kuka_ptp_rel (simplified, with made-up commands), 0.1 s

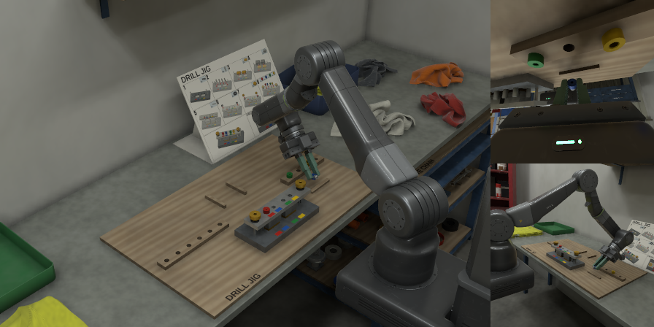R joints 16 67 61 -2 98 -2, 490 -201 54, -70 17 -69, -24 -97 0, 17. Torso joints 481. Base. Camera -458 1136 1163, 56 -62 -55, -74 -68 0

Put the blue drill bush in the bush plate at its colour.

PTP_REL {A1 -0.55, A2 -1.75, A3 2.31, A4 -1.20, A5 -3.42, A6 -1.46}
GRIP(0.0)
